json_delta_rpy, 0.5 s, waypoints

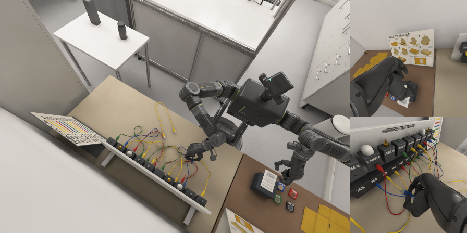R 586 -190 136, 32 23 -92, 37 -93 -10, 1, tips 17 35 106, 19 57 108, 7 45 63, -10 43 56, -22 42 51. L 471 177 321, 16 -23 -96, -82 -58 0, 12, tips 17 -28 107, 17 -66 108, 6 -43 74, -10 -40 66, -21 -39 59. Base. Camera 848 -255 1105, -42 -16 -89, -51 85 9

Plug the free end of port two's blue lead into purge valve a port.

{"right": {"position": {"x": 44.7, "y": -54.8, "z": 10.0}, "rotation": {"roll": -0.8, "pitch": 2.0, "yaw": -21.3}, "grip": 0.00, "thumb": {"thumb_x": 2.3, "thumb_y": 17.5, "thumb_z": -10.4}, "index": {"index_x": 3.6, "index_y": -17.1, "index_z": -11.7}, "middle": {"middle_x": 0.0, "middle_y": 0.0, "middle_z": -0.1}, "ring": {"ring_x": -0.2, "ring_y": -0.5, "ring_z": 0.4}, "little": {"little_x": 0.8, "little_y": -0.9, "little_z": 0.1}}, "left": {"position": {"x": 0.5, "y": 0.4, "z": -0.1}, "rotation": {"roll": -0.2, "pitch": 0.0, "yaw": 0.9}, "grip": 0.13, "thumb": {"thumb_x": 0.0, "thumb_y": 0.1, "thumb_z": 0.0}, "index": {"index_x": -0.4, "index_y": 0.1, "index_z": 0.4}, "middle": {"middle_x": 0.0, "middle_y": -0.9, "middle_z": -0.4}, "ring": {"ring_x": -0.1, "ring_y": 0.7, "ring_z": -0.6}, "little": {"little_x": -0.4, "little_y": 0.1, "little_z": -0.7}}, "base": {"forward": 0.0, "left": -0.1, "turn_left": 0.0}}
